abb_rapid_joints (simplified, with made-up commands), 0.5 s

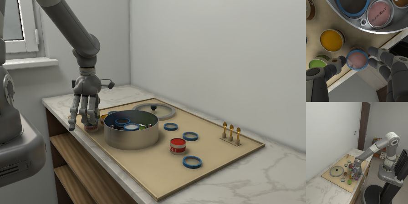R joints -65 25 -37 124 12 45 139, 422 236 922, -1 -1 -100, -74 -67 1, 54, tips 0 -39 176, 30 34 177, 0 38 178, -30 106 171. Torso joints 762. Base. Camera 25 -630 1300, 61 73 -32, 77 -64 1
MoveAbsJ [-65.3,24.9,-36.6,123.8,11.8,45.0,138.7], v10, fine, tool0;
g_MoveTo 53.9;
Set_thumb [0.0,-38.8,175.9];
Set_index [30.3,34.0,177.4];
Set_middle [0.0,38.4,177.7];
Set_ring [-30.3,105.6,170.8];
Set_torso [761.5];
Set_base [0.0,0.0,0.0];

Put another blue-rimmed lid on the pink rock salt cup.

MoveAbsJ [-65.5,24.7,-36.7,124.2,12.1,44.1,139.0], v10, fine, tool0;
g_MoveTo 65.2;
Set_thumb [0.0,-45.0,176.0];
Set_index [30.3,39.2,177.4];
Set_middle [0.0,43.4,178.0];
Set_ring [-30.3,105.5,170.9];
